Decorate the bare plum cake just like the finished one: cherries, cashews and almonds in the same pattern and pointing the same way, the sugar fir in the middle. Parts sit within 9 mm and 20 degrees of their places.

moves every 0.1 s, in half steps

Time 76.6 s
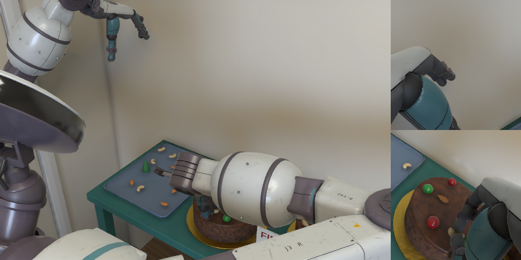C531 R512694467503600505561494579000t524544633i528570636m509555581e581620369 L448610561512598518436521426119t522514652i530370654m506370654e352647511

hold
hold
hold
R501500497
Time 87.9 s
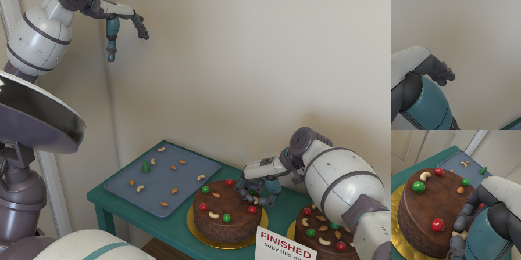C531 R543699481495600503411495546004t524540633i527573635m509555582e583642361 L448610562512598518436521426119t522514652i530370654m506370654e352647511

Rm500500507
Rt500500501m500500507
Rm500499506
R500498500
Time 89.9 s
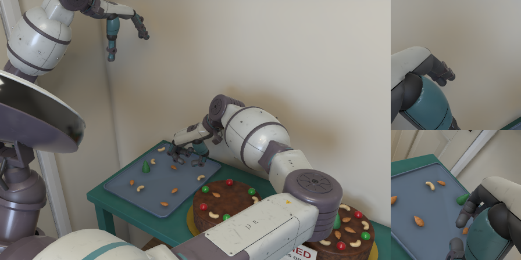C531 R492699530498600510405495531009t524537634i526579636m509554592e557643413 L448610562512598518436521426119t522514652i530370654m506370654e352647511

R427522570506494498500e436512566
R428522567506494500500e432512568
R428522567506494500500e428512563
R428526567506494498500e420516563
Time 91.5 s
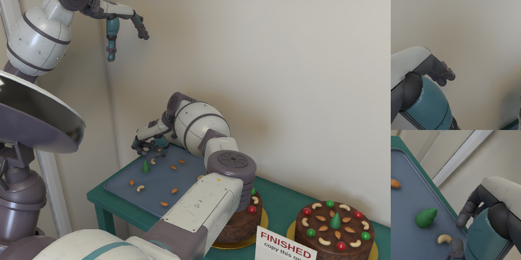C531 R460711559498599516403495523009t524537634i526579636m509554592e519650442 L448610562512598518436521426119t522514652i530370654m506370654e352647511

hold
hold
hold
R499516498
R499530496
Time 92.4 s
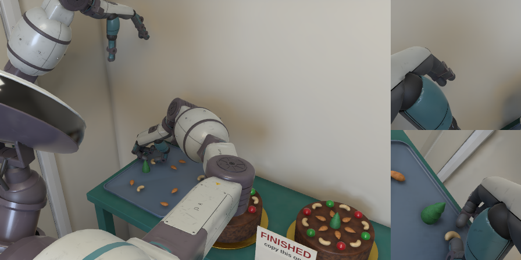C531 R460716559498599516403495523009t524537634i526579636m509554592e518653442 L448610562512598518436521426119t522514652i530370654m506370654e352647511

Rt500502500i500498500
Rt500505500i500495500
hold
Rt500504500i501495500
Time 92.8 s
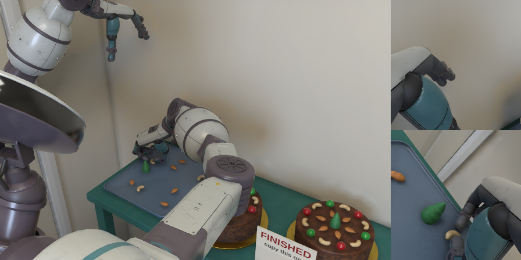C531 R460716559498599516403495523003t524542634i526575636m509554592e518653442 L448610562512598518436521426119t522514652i530370654m506370654e352647511

Rt500503500i501495500
Ri501495500
Rt500503500i500495500
Rt500499499i500499499
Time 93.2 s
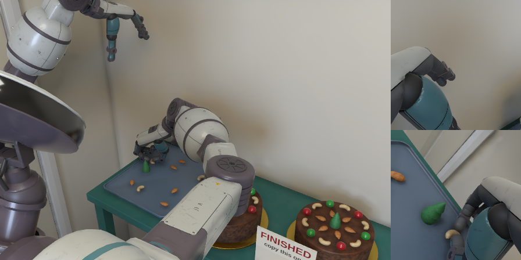C531 R460716559498599516403495523000t524544634i527571636m509554592e518653442 L448610562512598518436521426119t522514652i530370654m506370654e352647511

Rt500501498i500498498m500500499
Rt501503498i501497498m500499496
hold
Rt501504499m500500496
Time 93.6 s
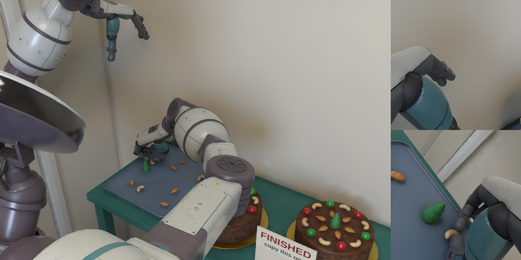C531 R460716559498599516403495523000t524543633i528570635m509554589e518653442 L448610562512598518436521426119t522514652i530370654m506370654e352647511

Rm500500496
R500496500i500497499m500500496
R500490500m500500496
R501482497
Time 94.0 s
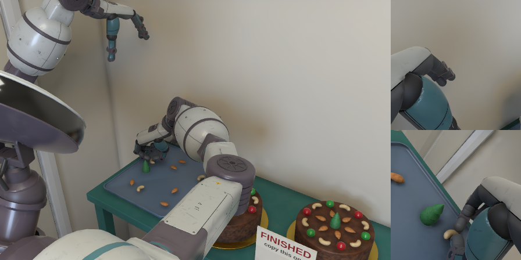C531 R460715559498599516403495523000t524544633i527569635m509554584e518653442 L448610562512598518436521426119t522514652i530370654m506370654e352647511

R506472492t500504498m500501497
R517462471500504500500i500497499e553474476
R531456449500508500500m500501498e584468456
R545456428500510500500e602468440
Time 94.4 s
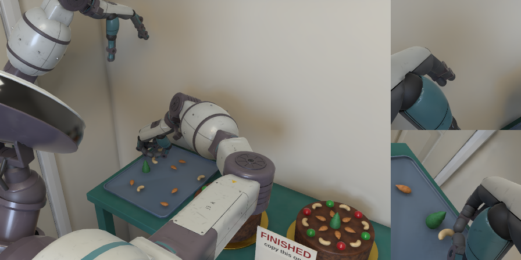C531 R464707551500599516404496526000t524546632i527568635m509555582e529648437 L448610562513598518436521426119t522514652i530370654m506370654e352647511

R552460417499510503500e603476429
R554464412499510503500e599476424
R552472412498508501500e589480421
R554474412498508501500e582480419
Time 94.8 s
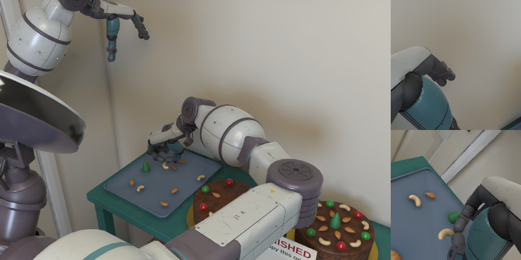C531 R476699532501599517406495533000t524546632i527568635m509555581e550642421 L448610562512598518436521426119t522514652i530370654m506370654e352647511

R554474410498510501500e577478417
R555476407498510501500e573478411
R556478409499510503500e566482410
R556480411499510503500e561482407
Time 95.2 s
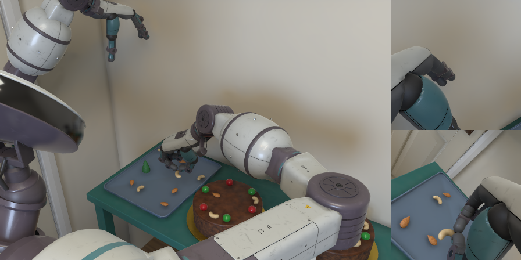C531 R488694513502599517409495541000t524546632i527568635m509555581e566637402 L448610562513598518436522426119t522514652i530370654m506370654e352647511

R556486409498510501500e556482405
R556490409498510501500e549488403
R554492412498508501500e543492403
R544504426498508501500e532498419
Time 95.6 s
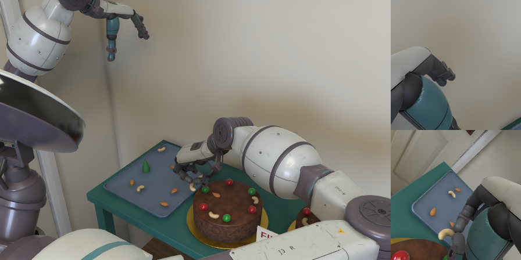C531 R498692496503599517412494546000t524546632i527568635m509555581e577634381 L448610562513598518436522426119t522514652i530370654m506370654e352647511

R532516445496506501500e522504440
R518514473
R506506494497502499500
hold
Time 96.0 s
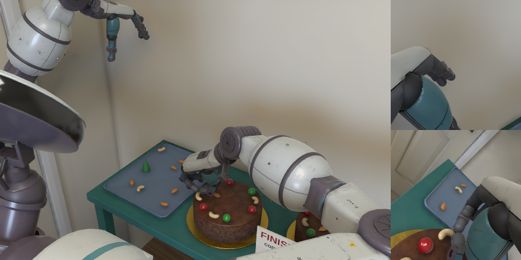C531 R502694488503599515413495549000t524546632i527568635m509555581e580635372 L448610562512598518436521426119t522514652i530370654m506370654e352647511

hold
R504498505500514500500
R510496511500530500500
R511498513500536500500
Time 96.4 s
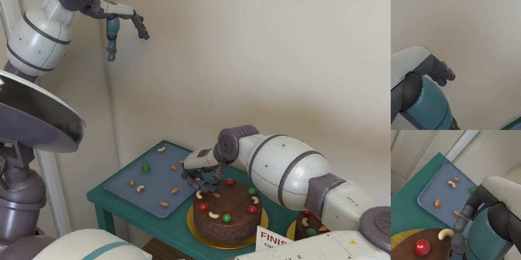C531 R504694490505599515419495559000t524546632i527568635m509555581e580633372 L448610562512598518436521426119t522514652i530370654m506370654e352647511

R509502514500534500500e502484495
R507502508502520499500e501486497
hold
hold
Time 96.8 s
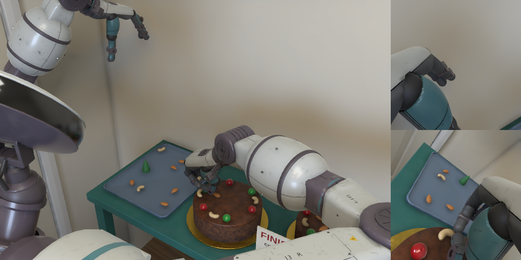C531 R505694491507599514429495570000t524546632i527568635m509555581e580631372 L448610562512598518436521426119t522514652i530370654m506370654e352647511

hold
hold
hold
R500502500
R502502499
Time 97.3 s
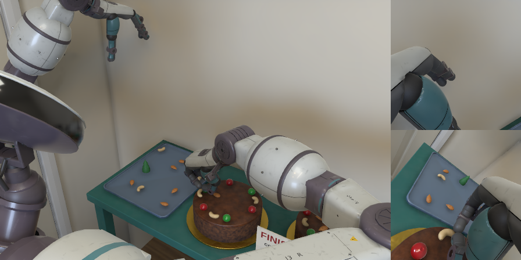C531 R505694491507599514429495570000t524546632i527568635m509555581e580631372 L448610562512598518436521426119t522514652i530370654m506370654e352647511

hold
hold
Rt501502500i501497498
hold
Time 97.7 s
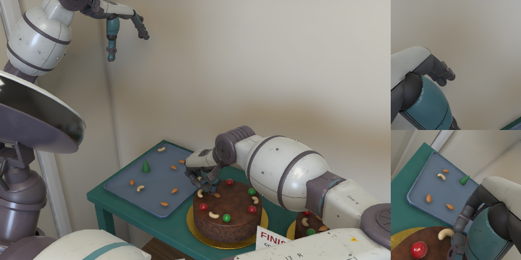C531 R505694491507599514429495570000t524546633i528568635m509555581e581631371 L448610562512598518436521426119t522514652i530370654m506370654e352647511

R500508500
R500520500
R500526500
R500520500
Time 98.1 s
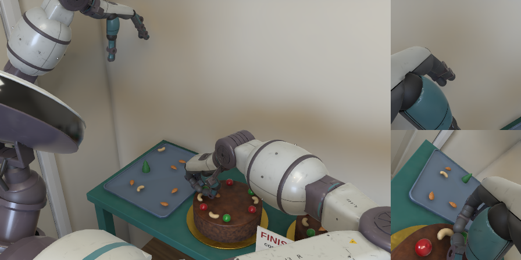C531 R505698491507599514429495570000t524546633i528567634m509555581e580633372 L448610562512598518436521426119t522514652i530370654m506370654e352647511

R498512501t500501500i500499500
Rt500499500i500501500
Rt500498500i500504501m500500502
Rt500495500i499508501m500499506
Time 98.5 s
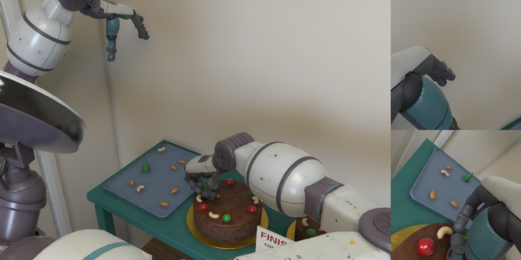C531 R505699491507599514429495570000t524545633i528569635m509555582e580634372 L448610562512598518436521426119t522514652i530370654m506370654e352647511

Rt500493500i499509501m500499508
Rt500495500m500500507
Ri499504500m500500506
hold
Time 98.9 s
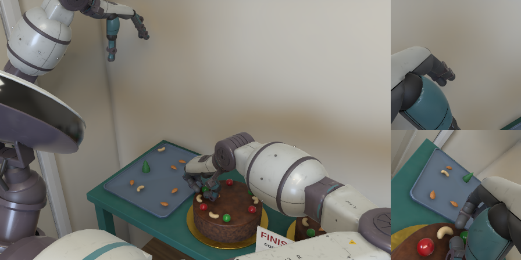C531 R505699491507599514429495570006t524539633i527577635m509554590e580634372 L448610562512598518436521426119t522514652i530370654m506370654e352647511

hold
hold
R500492500
R496476501498498501500
R477472514499494503500t500498500i500502500e493484523
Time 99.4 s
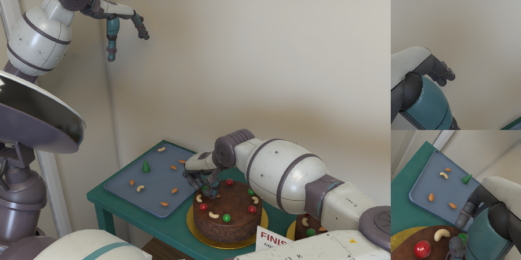C531 R504696492506599514428495570006t524539633i526577635m509554592e580633372 L448610562512598518436521426119t522514652i530370654m506370654e352647511

R446486533497490503500e478492560
R421504546495486504500e469506582
R411512554495482504500e460514594
R411520554495482504500e456520593
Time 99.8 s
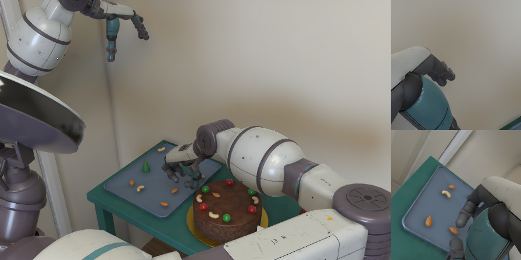C531 R490696500503599511422495563009t524537633i526579635m509554592e574633388 L448610562512598518436521426119t522514652i530370654m506370654e352647511

R413518553495482504500e451520591
R413522549495482504500e447524586
R413526549495484504500e442528583
R414532551495484504500e437534581
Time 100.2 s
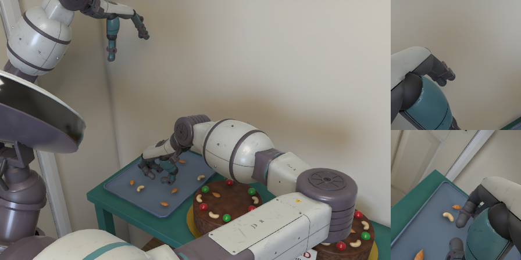C531 R468702512498600506414495551009t524537633i526579635m509554592e562638407 L448610562512598518436521426119t522514652i530370654m506370654e352647511

R414536551495482504500e430536581
R426540542495484504500e439538563
R445540531497488503500e450536547
R470532519499492503500
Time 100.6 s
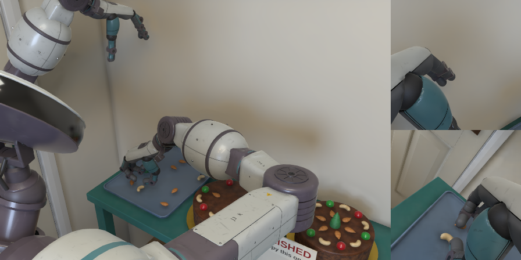C531 R454711521495600502409495541009t524537633i526579635m509554592e549646422 L448610562512598518436521426119t522514652i530370654m506370654e352647511

R490514508
R498502501
hold
hold
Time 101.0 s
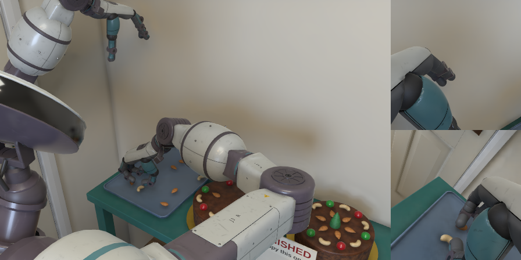C531 R453711521495600502409495540009t524537633i526579635m509554592e547648423 L448610562512598518436521426119t522514652i530370654m506370654e352647511

R499516496
R497530492
R497528492
R499516498
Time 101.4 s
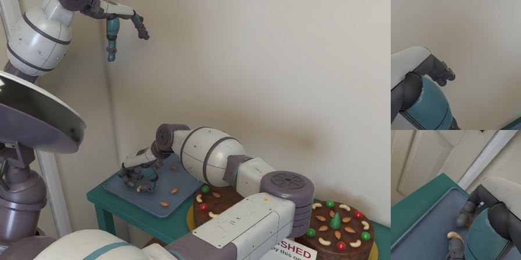C531 R453716520495600502409495540009t524537633i526579635m509554592e547650422 L448610562512598518436521426119t522514652i530370654m506370654e352647511

hold
hold
Rt500503500i500499500
Rt500506500i500495500
hold
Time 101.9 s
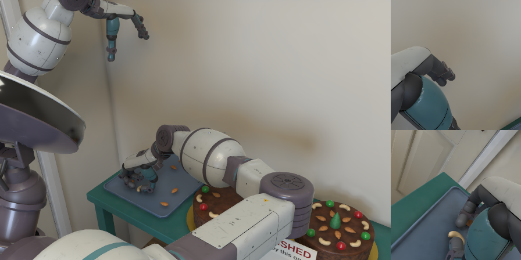C531 R453717520495600502409495541006t524540633i526578635m509554592e547651422 L448610562512598518436521426119t522514652i530370654m506370654e352647511

Ri501495500
Rt500502500i501495500
Rt500502500i501495500
Rt500503500i500495500
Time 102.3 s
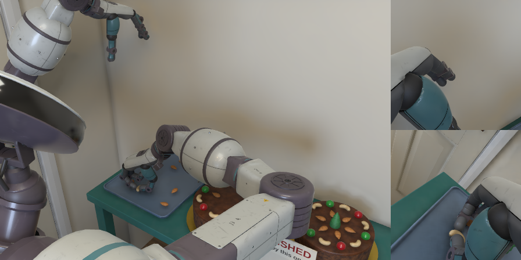C531 R453717520495600502409495541000t524543633i527572635m509554592e547651422 L448610562512598518436521426119t522514652i530370654m506370654e352647511

Rt500500499i500500499
Rt500502498i500498498m500500497
Rm500499496
Rt500503498i500497499
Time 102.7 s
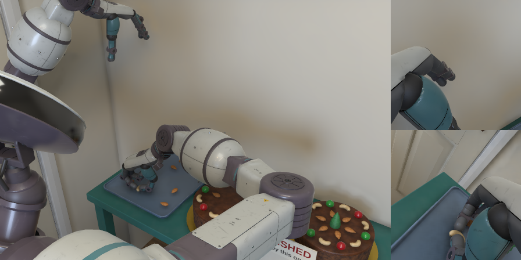C531 R453717520495600502409495541000t524543633i527571635m509554590e547651422 L448610562512598518436521426119t522514652i530370654m506370654e352647511

Rm500500496
Rm500500496
R500496500m500500496
R500492500m500500496
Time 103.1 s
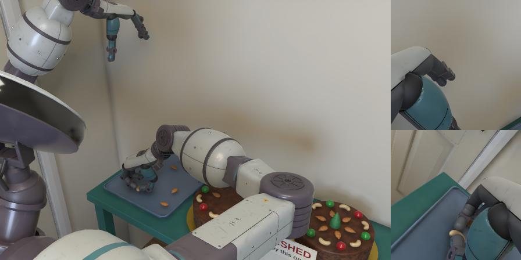C531 R453717520495600502409495541000t524543633i527571635m509554585e547651422 L448610562512598518436521426119t522514652i530370654m506370654e352647511

R502484499
R508476497499502498500e508478497
R527468493499508498500m500501498e522468484
R548464486500514500500e539468466
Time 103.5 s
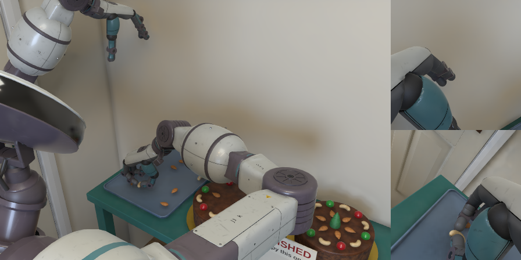C531 R455712519496600502410496543000t524543633i527571635m509554582e549647421 L448610562512598518436521426119t522514652i530370654m506370654e352647511

R571462480501520502500e553468450
R585462477500522500500e555468443
R592462477500524500500e555468437
R589464476500524500500e550470436
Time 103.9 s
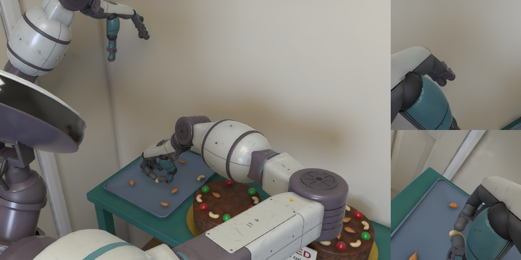C531 R470704515496600503416495555000t524543633i527571635m509555581e561640409 L448610562512598518436521426119t522514652i530370654m506370654e352647511

R591468475498524501500e548472435
R591468475498522501500e543476434
R593472475500522500500e541476433
R593474475500524500500e538476432
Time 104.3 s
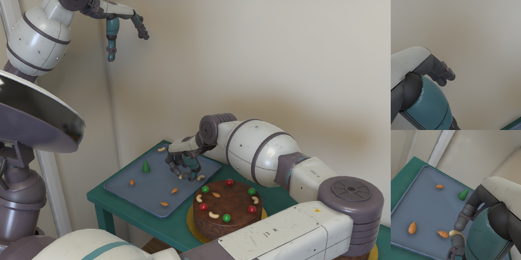C531 R489697510496600504427495569000t524543633i527571635m509555581e571634394 L448610562512598518436521426119t522514652i530370654m506370654e352647511

R593480475498524501500e534480433
R592482477499522498500
R576496480499518498500
R554510486500514500500
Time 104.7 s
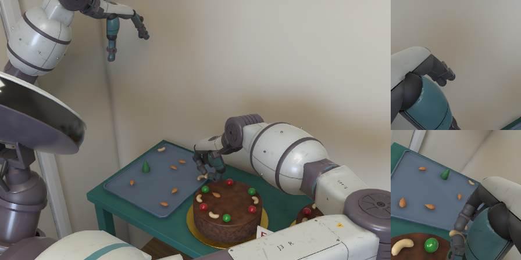C531 R511693504497600504441495581000t524543633i527571635m509555581e577631380 L448610562512598518436522426119t522514652i530370654m506370654e352647511

R527512493500508500500
hold
hold
hold
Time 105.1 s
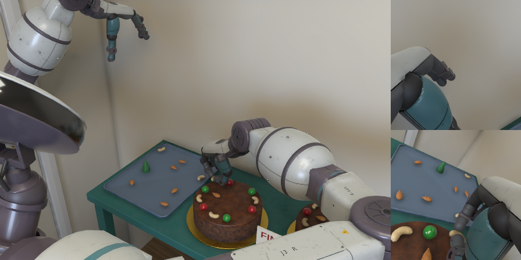C531 R514695503497600505444495583000t524543633i527571635m509555581e578632378 L448610562512598518436521426119t522514652i530370654m506370654e352647511

hold
R502500499
hold
R502500499
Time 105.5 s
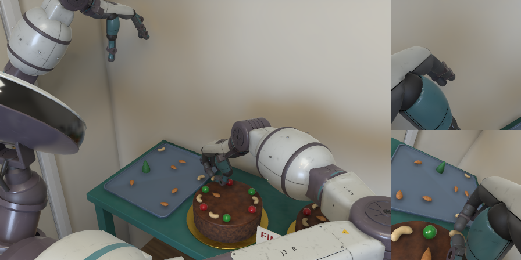C531 R515695503497600505444495583000t524543633i527571635m509555581e578632378 L448610562512598518436521426119t522514652i530370654m506370654e352647511

hold
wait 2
R501512497500508500500
R500524494500512500500e502496493
R500524494500508500500
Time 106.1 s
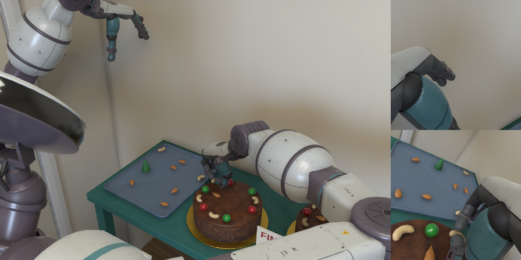C531 R515697503497600505448495585000t524543633i527571635m509555581e579632377 L448610562512598518436521426119t522514652i530370654m506370654e352647511

R499516498t500503499
Rt500501500i500499500
R500502500t500499500i500501500
hold
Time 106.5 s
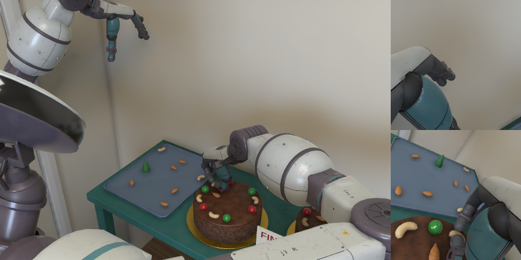C531 R515699502497600505449495586000t524543633i527571635m509555581e579632377 L448610562512598518436521426119t522514652i530370654m506370654e352647511

Rt500499500i500501500
Rt500498500i500502500m500500501
Rt500496500i499505500m500499506
Rt500497500m500500508
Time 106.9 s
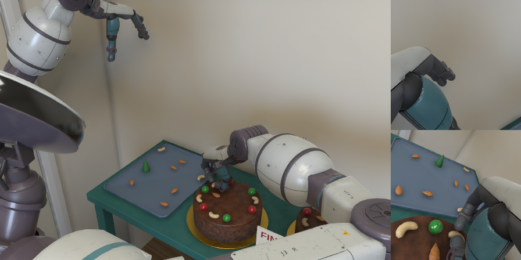C531 R515699502497600505449495586002t524542633i527573635m509555582e579632377 L448610562512598518436521426119t522514652i530370654m506370654e352647511

Rm500500508
Rm499500506
R500496500
R499482503
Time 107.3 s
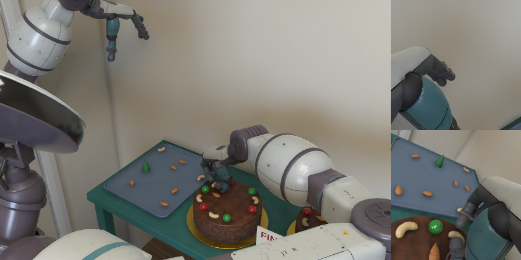C531 R515699502497600505449495586006t524539633i526577635m508554592e579632377 L448610562512598518436521426119t522514652i530370654m506370654e352647511

R496470512t501499500i500502500m500501501
R485478543500494500500
R477496575498490501500t500498500e469504576
R471516594498488501500e458512593
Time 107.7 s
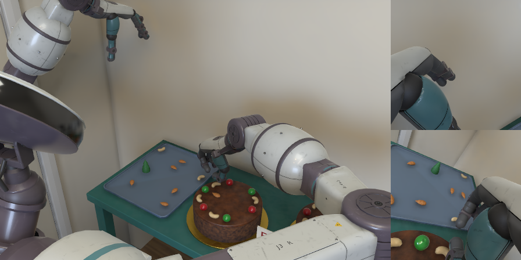C531 R512695510497600504446495584008t525538633i526579635m508555593e575632385 L448610561512598518436522426119t522514652i530370654m506370654e352647511

R470528599499488498500
R472544590501488497500
R476554578502488499500
R485562554502490499500
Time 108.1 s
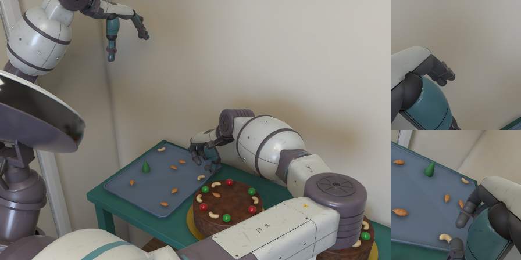C531 R506703530497600503438496578009t524537633i526579635m508555593e564639405 L448610562512598518436521426119t522514652i530370654m506370654e352647511

R491556530504492499500e474536530
R498536511e491518510
hold
hold
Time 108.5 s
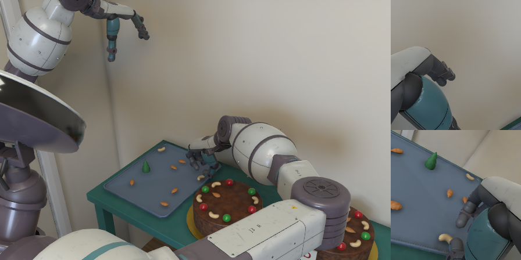C531 R505712534497600504435495576009t524537633i526579635m508555593e561644408 L448610562512598518436521426119t522514652i530370654m506370654e352647511

R500498500500500500500
hold
R500504500
R497516497
